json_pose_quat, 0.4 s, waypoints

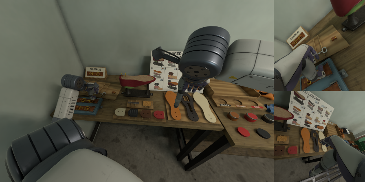R 443 84 263, 0 0 -100, 100 0 0, 96, tips 15 -12 123, 21 106 124, 4 106 125, -13 107 122, -28 104 102. L 329 575 50, 0 1 -100, -85 -52 0, 11, tips 18 -28 106, 18 -66 108, 6 -44 74, -10 -40 66, -21 -40 59. Base. Head 38 42. Camera 116 52 532, 59 46 -66, 61 -79 0
{"right": {"position": [0.443, 0.084, 0.263], "rotation": [0.000, 0.707, 0.707, 0.000], "gripper": 0.096, "thumb": [0.015, -0.012, 0.123], "index": [0.021, 0.106, 0.124], "middle": [0.004, 0.106, 0.125], "ring": [-0.013, 0.107, 0.122], "little": [-0.028, 0.104, 0.102]}, "left": {"position": [0.329, 0.575, 0.050], "rotation": [0.002, -0.873, 0.488, 0.002], "gripper": 0.011, "thumb": [0.018, -0.028, 0.106], "index": [0.018, -0.066, 0.108], "middle": [0.006, -0.044, 0.074], "ring": [-0.010, -0.040, 0.066], "little": [-0.021, -0.040, 0.059]}, "base": [0.000, 0.000, 0.000], "head": [0.662, 0.725]}

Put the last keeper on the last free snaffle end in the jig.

{"right": {"position": [0.443, 0.083, 0.263]}, "left": {"position": [0.455, 0.538, 0.039], "rotation": [-0.001, -0.858, 0.513, -0.002], "thumb": [0.018, -0.029, 0.106], "index": [0.018, -0.065, 0.108], "middle": [0.006, -0.044, 0.075], "ring": [-0.011, -0.040, 0.066]}}
